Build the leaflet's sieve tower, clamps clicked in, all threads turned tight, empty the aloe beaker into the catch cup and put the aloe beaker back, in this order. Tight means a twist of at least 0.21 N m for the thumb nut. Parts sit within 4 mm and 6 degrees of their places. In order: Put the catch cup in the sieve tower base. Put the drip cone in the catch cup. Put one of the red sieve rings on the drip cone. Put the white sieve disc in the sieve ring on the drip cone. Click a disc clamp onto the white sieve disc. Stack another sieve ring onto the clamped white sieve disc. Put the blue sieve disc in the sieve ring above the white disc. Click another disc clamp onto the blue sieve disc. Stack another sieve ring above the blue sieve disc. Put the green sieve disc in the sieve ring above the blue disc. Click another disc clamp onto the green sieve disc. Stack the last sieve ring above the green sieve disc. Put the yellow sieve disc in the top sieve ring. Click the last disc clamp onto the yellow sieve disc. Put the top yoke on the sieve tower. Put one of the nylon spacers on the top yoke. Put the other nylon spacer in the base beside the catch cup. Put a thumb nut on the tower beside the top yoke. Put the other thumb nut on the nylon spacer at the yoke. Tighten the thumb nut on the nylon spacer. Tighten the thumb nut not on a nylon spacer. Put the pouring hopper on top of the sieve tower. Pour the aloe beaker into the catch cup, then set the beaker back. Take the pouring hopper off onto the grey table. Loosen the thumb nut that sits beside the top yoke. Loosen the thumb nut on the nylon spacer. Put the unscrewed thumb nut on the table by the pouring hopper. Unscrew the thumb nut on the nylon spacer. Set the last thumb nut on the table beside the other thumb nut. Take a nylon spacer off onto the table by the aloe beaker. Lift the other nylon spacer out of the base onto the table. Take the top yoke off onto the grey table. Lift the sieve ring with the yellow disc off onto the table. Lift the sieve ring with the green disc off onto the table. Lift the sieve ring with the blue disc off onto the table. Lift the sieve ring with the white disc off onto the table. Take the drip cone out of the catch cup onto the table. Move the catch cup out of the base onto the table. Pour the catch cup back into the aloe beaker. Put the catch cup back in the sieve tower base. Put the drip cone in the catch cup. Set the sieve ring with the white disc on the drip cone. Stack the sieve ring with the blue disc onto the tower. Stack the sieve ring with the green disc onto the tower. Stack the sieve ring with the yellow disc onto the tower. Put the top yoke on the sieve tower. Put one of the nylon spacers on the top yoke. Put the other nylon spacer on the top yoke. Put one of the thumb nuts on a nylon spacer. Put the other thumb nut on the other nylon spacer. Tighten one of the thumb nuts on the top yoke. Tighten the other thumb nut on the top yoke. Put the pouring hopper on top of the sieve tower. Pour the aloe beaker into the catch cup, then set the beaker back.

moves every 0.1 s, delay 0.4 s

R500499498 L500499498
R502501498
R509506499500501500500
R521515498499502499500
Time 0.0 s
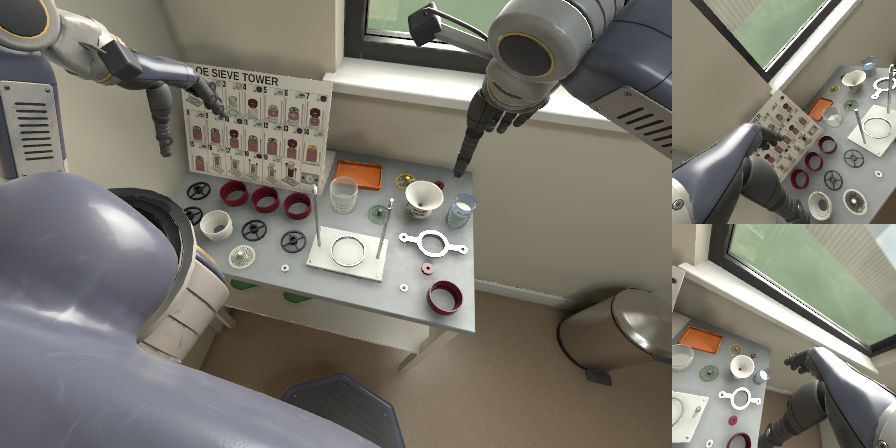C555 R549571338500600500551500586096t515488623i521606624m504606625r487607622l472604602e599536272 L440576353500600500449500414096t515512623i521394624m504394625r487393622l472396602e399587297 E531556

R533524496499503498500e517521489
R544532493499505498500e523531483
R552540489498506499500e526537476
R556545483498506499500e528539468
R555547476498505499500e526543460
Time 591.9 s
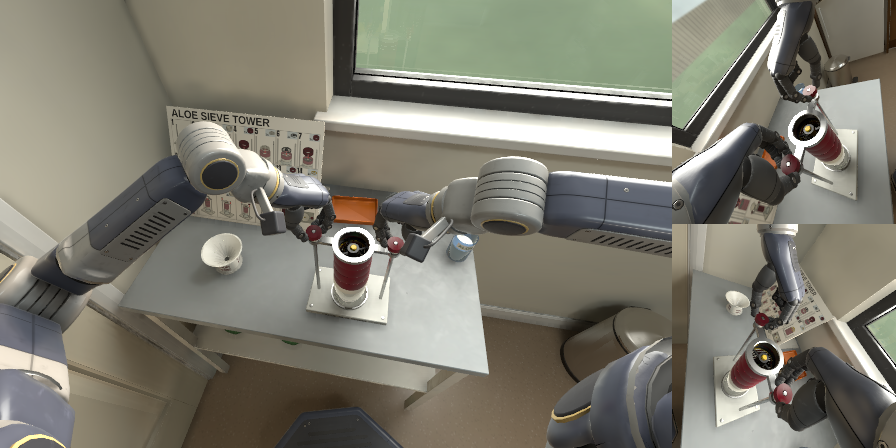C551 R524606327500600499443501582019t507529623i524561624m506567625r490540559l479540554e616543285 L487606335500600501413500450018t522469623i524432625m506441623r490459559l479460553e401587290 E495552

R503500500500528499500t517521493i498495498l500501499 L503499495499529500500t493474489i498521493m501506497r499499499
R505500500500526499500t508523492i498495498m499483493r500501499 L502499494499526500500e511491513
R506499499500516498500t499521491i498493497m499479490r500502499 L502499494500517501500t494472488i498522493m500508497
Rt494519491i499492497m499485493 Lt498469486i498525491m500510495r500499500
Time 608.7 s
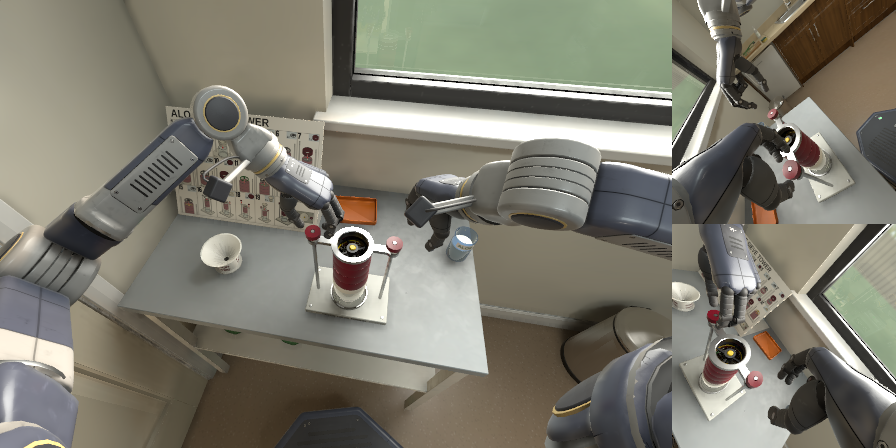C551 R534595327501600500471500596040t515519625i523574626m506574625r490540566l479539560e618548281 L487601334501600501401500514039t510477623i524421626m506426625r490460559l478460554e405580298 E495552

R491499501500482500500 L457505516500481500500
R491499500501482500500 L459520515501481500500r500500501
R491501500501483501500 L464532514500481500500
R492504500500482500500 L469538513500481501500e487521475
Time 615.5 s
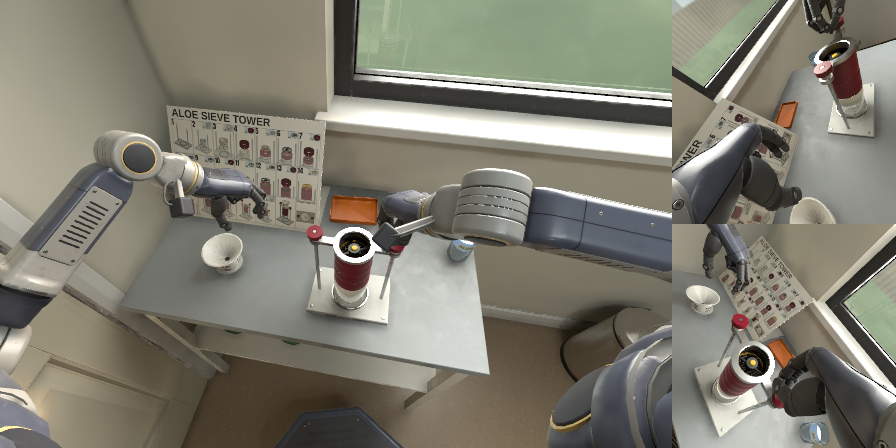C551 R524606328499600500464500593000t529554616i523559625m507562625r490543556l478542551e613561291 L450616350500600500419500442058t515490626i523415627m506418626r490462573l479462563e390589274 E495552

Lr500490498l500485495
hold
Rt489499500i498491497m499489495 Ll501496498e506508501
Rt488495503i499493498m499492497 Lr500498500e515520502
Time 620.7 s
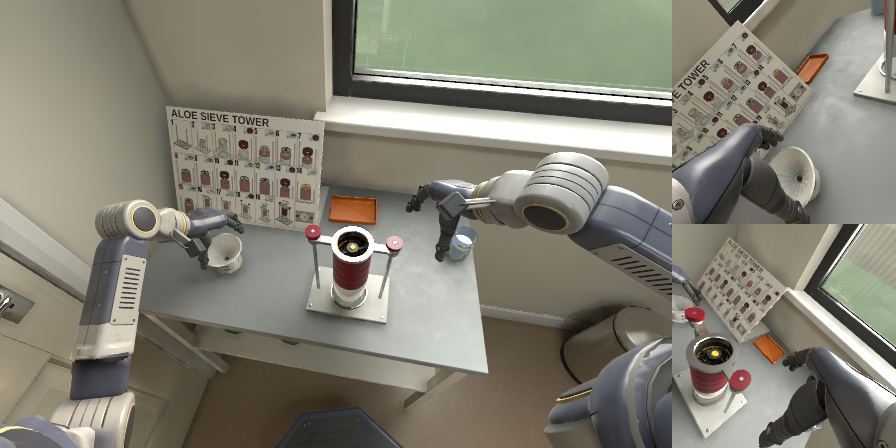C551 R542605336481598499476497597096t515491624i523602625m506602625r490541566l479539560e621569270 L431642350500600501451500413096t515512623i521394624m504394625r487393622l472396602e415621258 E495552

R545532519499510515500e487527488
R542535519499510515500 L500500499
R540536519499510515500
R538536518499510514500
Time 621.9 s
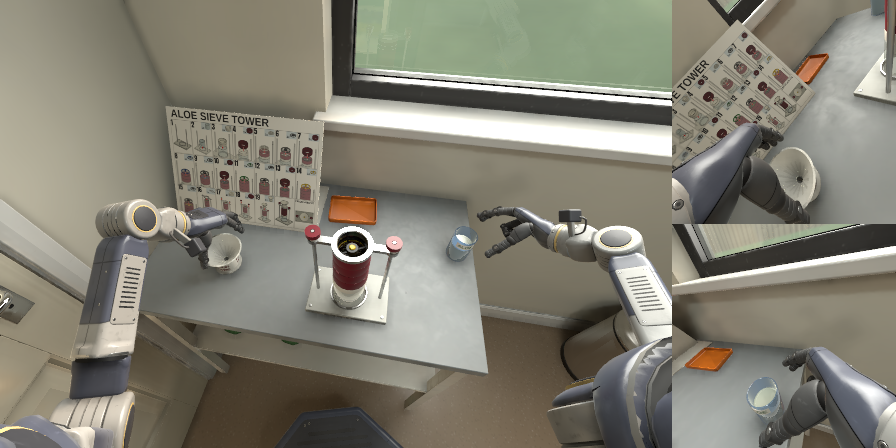C551 R589642360430571511516501599096t515491624i523602625m506602625r490541566l479539560e608602251 L431643350500600500451500413096t515512623i521394624m504394625r487393622l472396602e414621258 E495552

hold
hold
hold
hold
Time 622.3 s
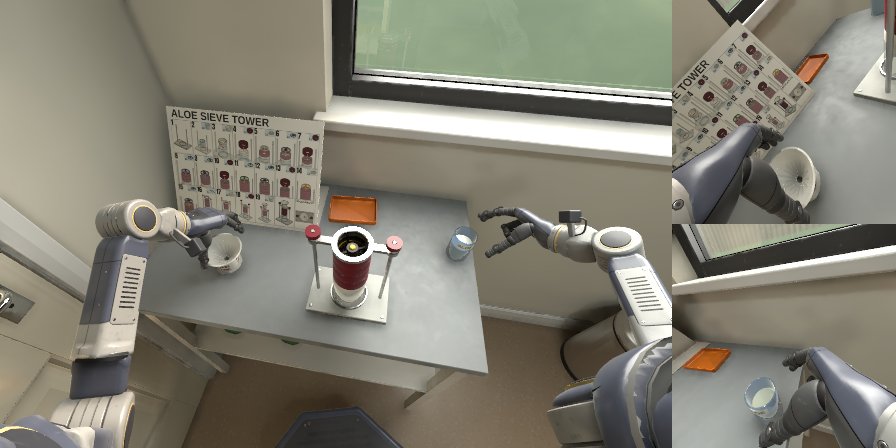C551 R590642360430571511516500599096t515491624i523602625m506602625r490541566l479539560e608602252 L431643350500600500451500413096t515512623i521394624m504394625r487393622l472396602e415621258 E495552

hold
hold
hold
hold
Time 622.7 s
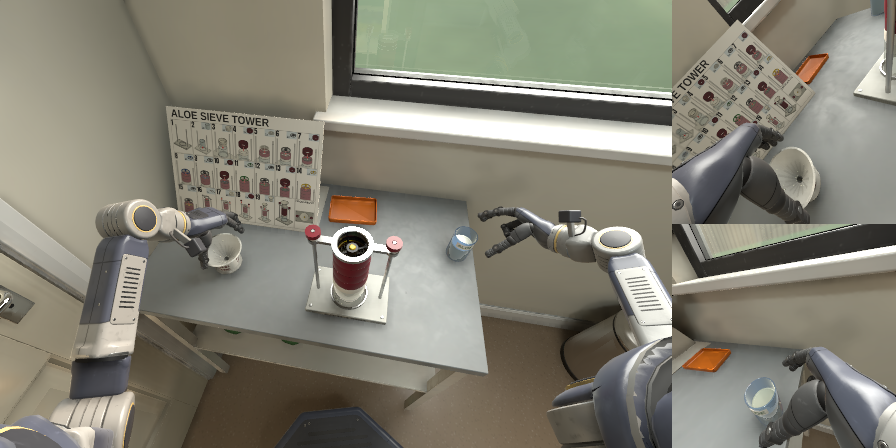C551 R590642360430571511516500599096t515491624i523602625m506602625r490541566l479539560e608602252 L431643350500600500451500413096t515512623i521394624m504394625r487393622l472396602e415621258 E495552

hold
hold
hold
hold
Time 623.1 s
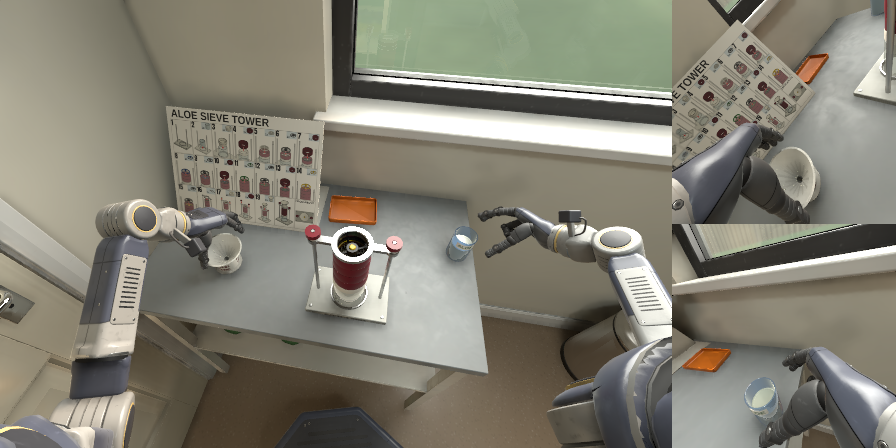C551 R590642360430571511516500599096t515491624i523602625m506602625r490541566l479539560e608602252 L431643350500600500451500413096t515512623i521394624m504394625r487393622l472396602e415621258 E495552

hold
hold
hold
hold
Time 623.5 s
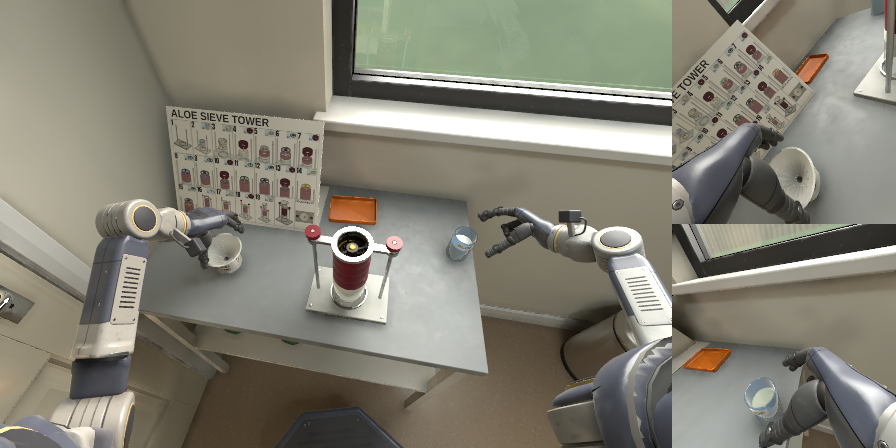C551 R590642360430571511516500599096t515491624i523602625m506602625r490541566l479539560e608602252 L431643350500600500451500413096t515512623i521394624m504394625r487393622l472396602e415621258 E495552

hold
hold
hold
hold
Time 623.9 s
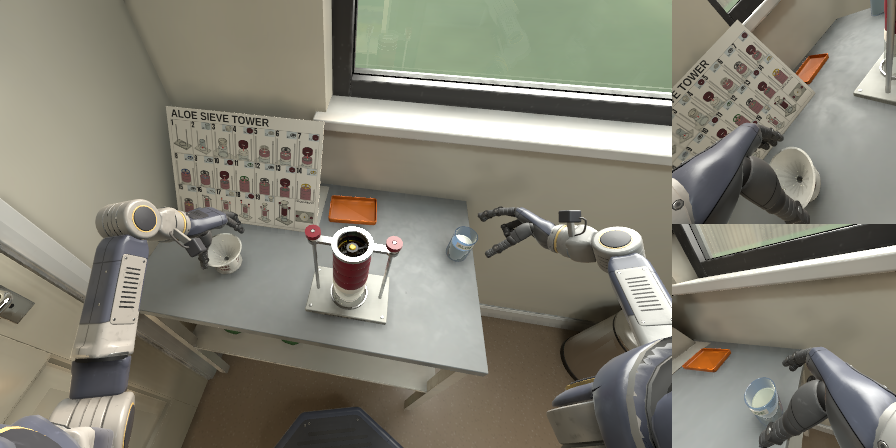C551 R590642360430571511516500599096t515491624i523602625m506602625r490541566l479539560e608602252 L431643350500600500451500413096t515512623i521394624m504394625r487393622l472396602e415621258 E495552

hold
hold
L499506499
L498513500
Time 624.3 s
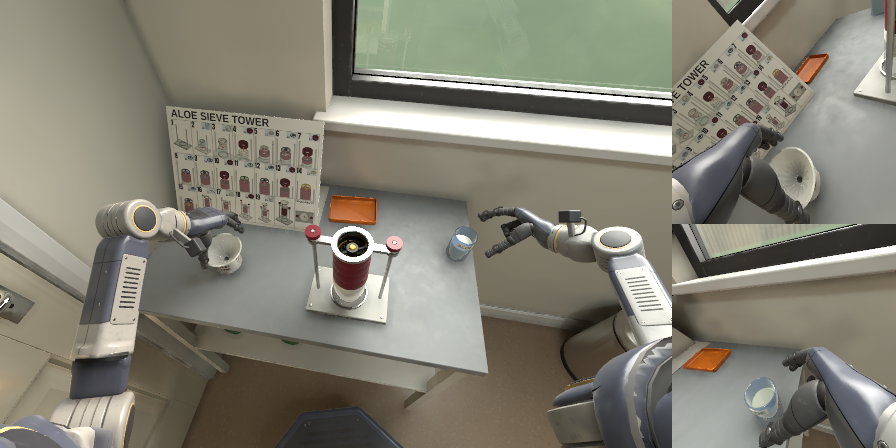C551 R590642360430571511516500599096t515491624i523602625m506602625r490541566l479539560e608602252 L431643350500600500451500413096t515512623i521394624m504394625r487393622l472396602e415621258 E495552

L498515500
L498512499499500500500
L498507499
hold
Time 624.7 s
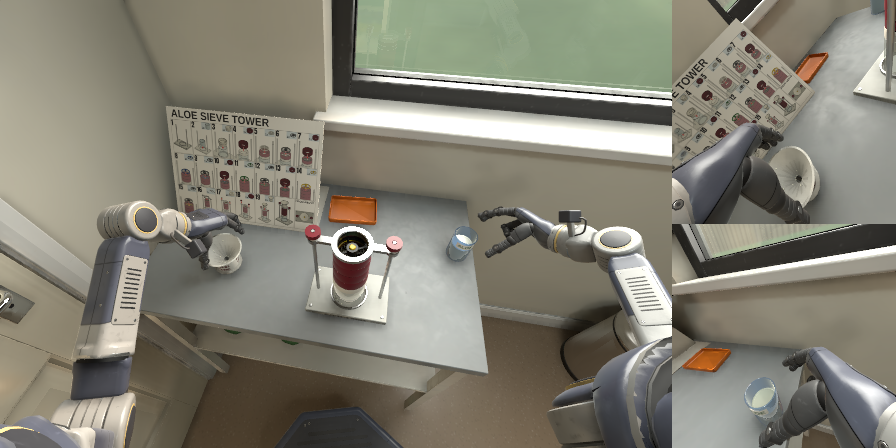C551 R590642360430571511516500599096t515491624i523602625m506602625r490541566l479539560e608602252 L431644351500600500451500413096t515512623i521394624m504394625r487393622l472396602e415621258 E495552

hold
hold
hold
hold
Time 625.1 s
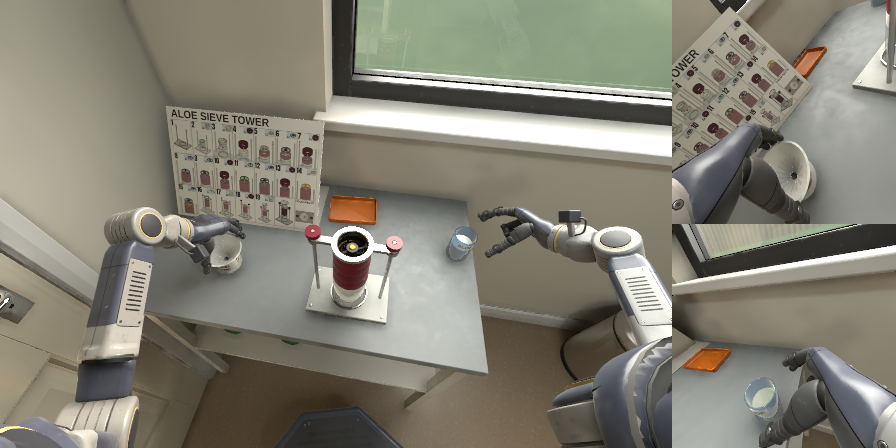C551 R590642360430571511516500599096t515491624i523602625m506602625r490541566l479539560e608602252 L430649351500600499451499413096t515512623i521394624m504394625r487393622l472396602e416622257 E495552

hold
hold
hold
hold
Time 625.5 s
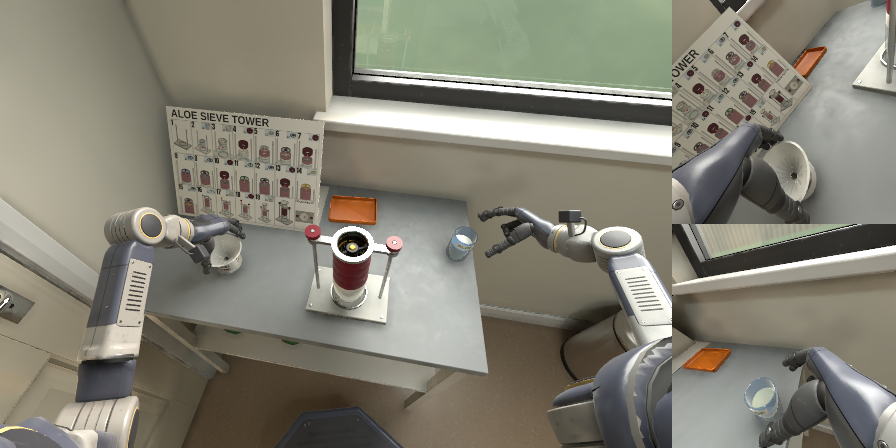C551 R590642360430571511516500599096t515491624i523602625m506602625r490541566l479539560e608602252 L430649351500600499451499413096t515512623i521394624m504394625r487393622l472396602e416622257 E495552

hold
hold
hold
hold
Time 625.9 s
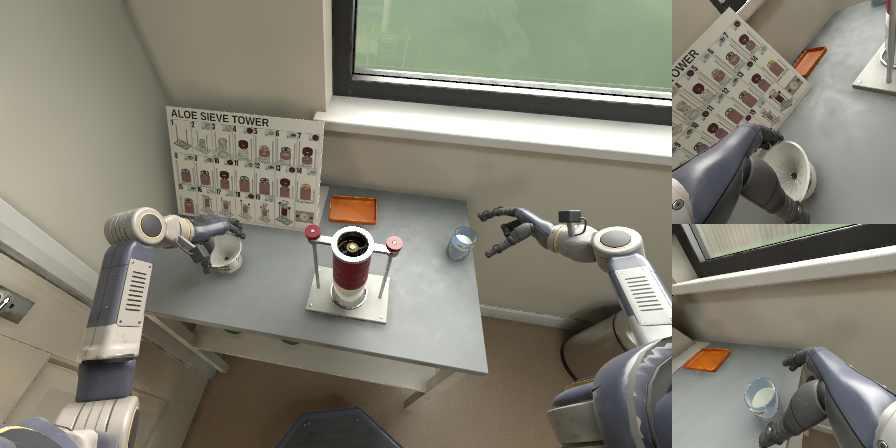C551 R590642360430571511516500599096t515491624i523602625m506602625r490541566l479539560e608602252 L430649351500600499451499413096t515512623i521394624m504394625r487393622l472396602e416622257 E495552

hold
hold
hold
hold
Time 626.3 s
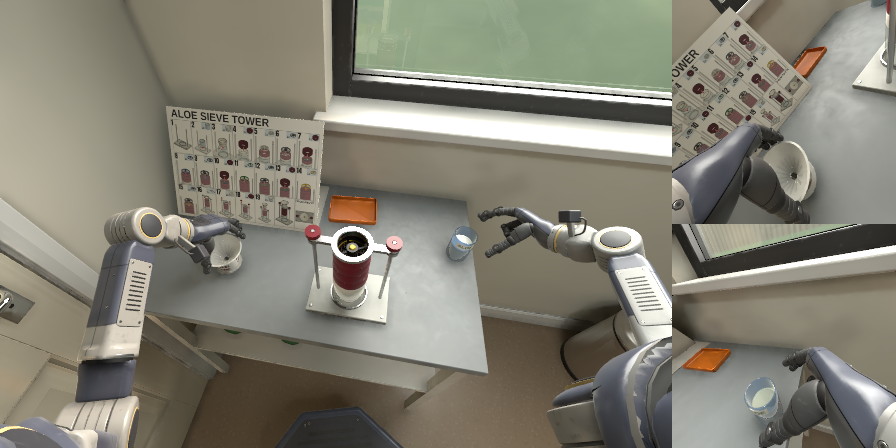C551 R590642360430571511516500599096t515491624i523602625m506602625r490541566l479539560e608602252 L430649351500600499451499413096t515512623i521394624m504394625r487393622l472396602e416622257 E495552

hold
hold
hold
hold
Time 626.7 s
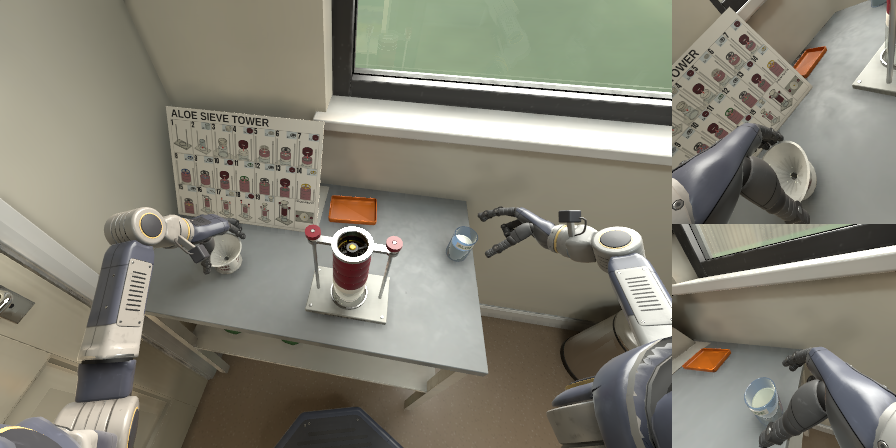C551 R590642360430571511516500599096t515491624i523602625m506602625r490541566l479539560e608602252 L430649351500600499451499413096t515512623i521394624m504394625r487393622l472396602e416622257 E495552

hold
hold
L500500499t500491501i500508501m500504500r500504500l500503502
Lt500483501i500516501m500512500r500512500l500509505
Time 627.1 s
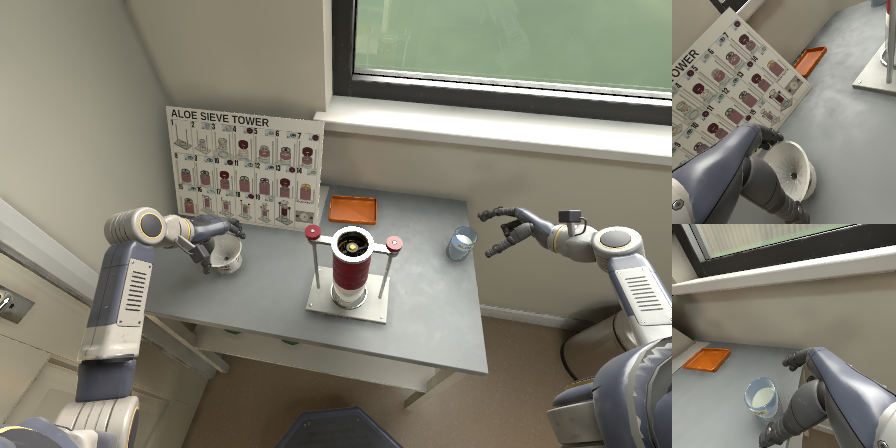C551 R590642360430571511516500599096t515491624i523602625m506602625r490541566l479539560e608602252 L430649351500600499451499413096t515512623i521394624m504394625r487393622l472396602e416622257 E495552

Li500515501m500512500
Lt500500501i500499501m500512500r500511500l500509504
L499500499t500496501i500505501m500499500r500499500l500504502
Lt499488501i500508501m500498500r500499500
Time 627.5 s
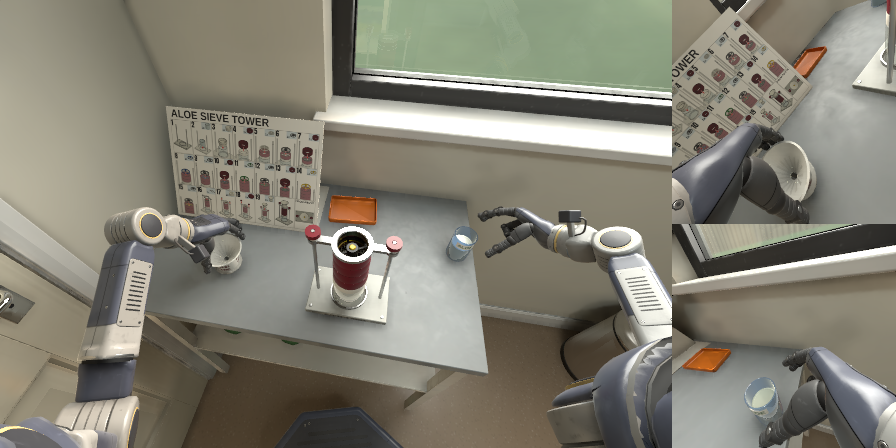C551 R590642360430571511516500599096t515491624i523602625m506602625r490541566l479539560e608602252 L430649351500600499451499413095t515508624i521399625m504396625r488395622l472397603e416622257 E495552

Lt500481501i500511500m500497500r500499500
Lt500482501i500509501m500502500
L500498499t501485501r500502500
L501494499r500503500
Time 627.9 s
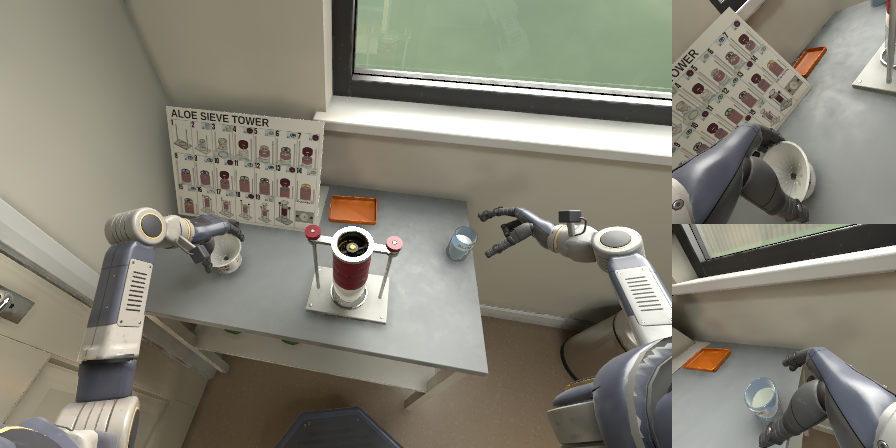C551 R590642360430571511516500599096t515491624i523602625m506602625r490541566l479539560e608602252 L430649351500600499451499413089t515507624i521402626m504404625r487404622l472407608e416622257 E495552

L503483499
L508472500
L519464501501501500500
L529460502e490488521
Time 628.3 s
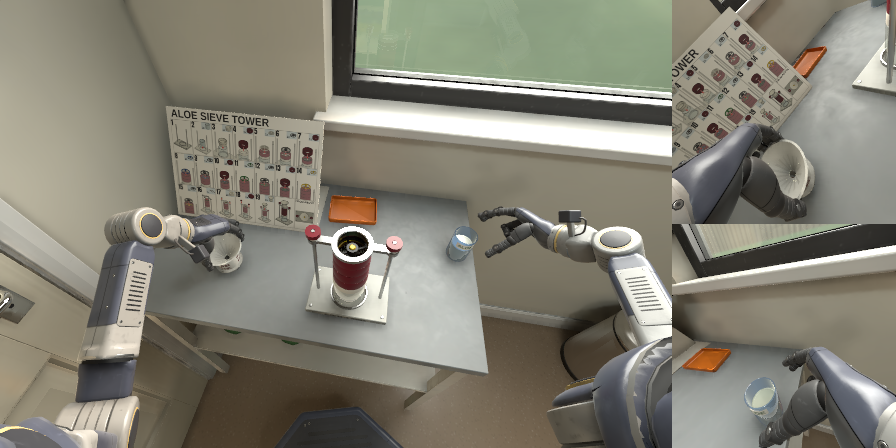C551 R590642360430571511516500599096t515491624i523602625m506602625r490541566l479539560e608602252 L430649351500600499451499413085t515503624i521402625m504403625r487402621l472407608e416622257 E495552

L534460503500501500500
L537463503
L538464503500501499500
L539464503
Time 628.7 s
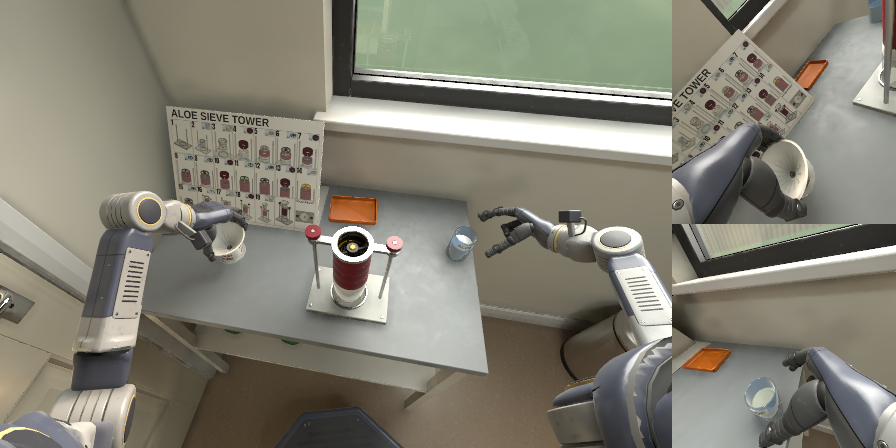C551 R590642360430571511516500599096t515491624i523602625m506602625r490541566l479539560e608602252 L436636351500600500450500413085t515503624i521402625m504403625r487403621l472407608e414620261 E495552

L540465502500501500500t500486501i499510501r501503501
L540466500500501500500
L540467499
L540467497500501500500
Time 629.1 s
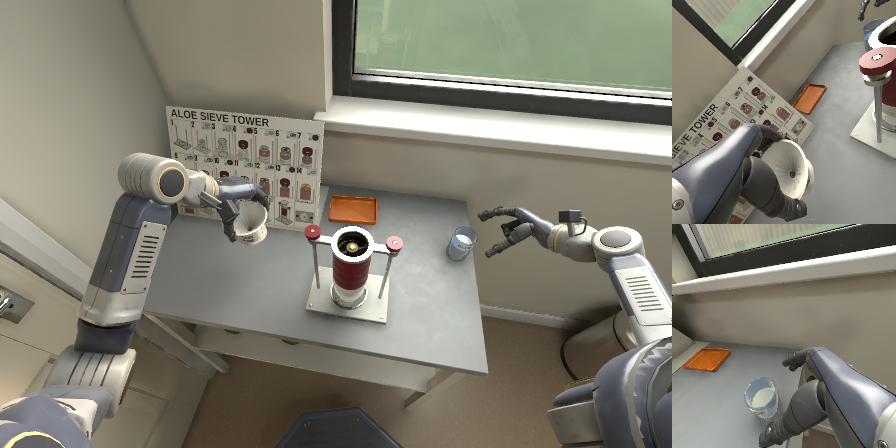C551 R590642360430571511516500599096t515491624i523602625m506602625r490541566l479539560e608602252 L453620353500600500449500414085t515503624i521402625m504403625r487403621l472407608e412614272 E495552

L541468495e515475530
L541469493500501499500
L541471488
L541474483
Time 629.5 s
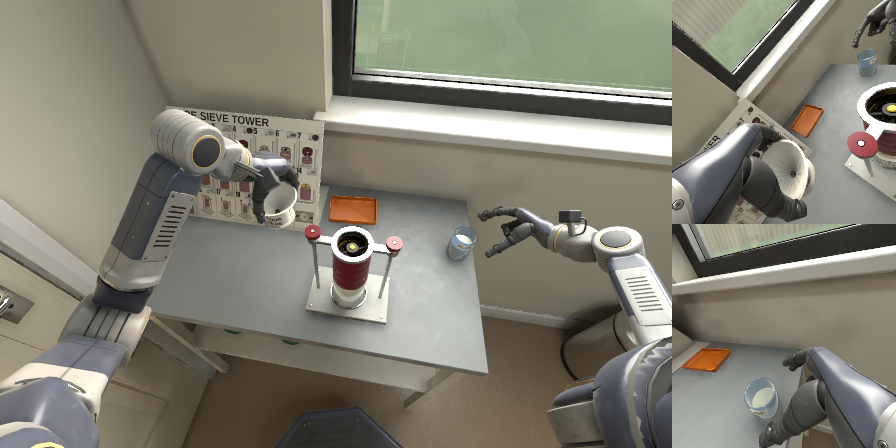C551 R590642360430571511516500599096t515491624i523602625m506602625r490541566l479539560e608602252 L471605354499600500448499414085t515503624i521403624m504403625r488403622l472407608e415605287 E495552

L540480476
L537488469
L530497463
L522503462
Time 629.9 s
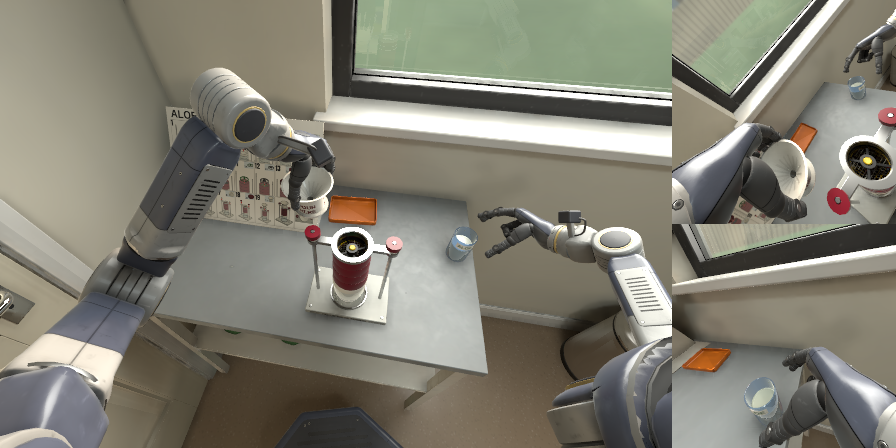C551 R590642360430571511516500599096t515491624i523602625m506602625r490541566l479539560e608602251 L489593350500600499447499415085t515503624i521403624m504403625r488403622l472407608e424595299 E495552

L514506470e509504500
L508504480
L503502490
L501500496
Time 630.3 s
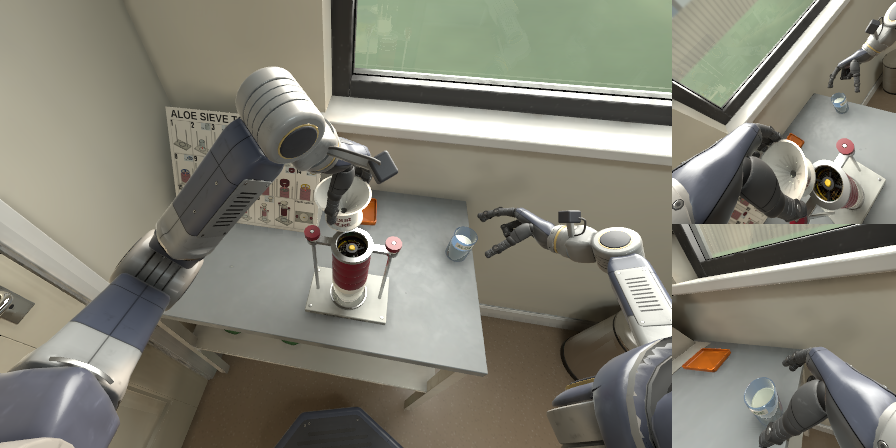C551 R589642360430571511516500599096t515491624i523602625m506602625r490541566l479539560e608602251 L504589337500600500448500415085t515503624i521403624m504403625r488403622l472407608e434591304 E495552

hold
hold
Lr500502500
hold
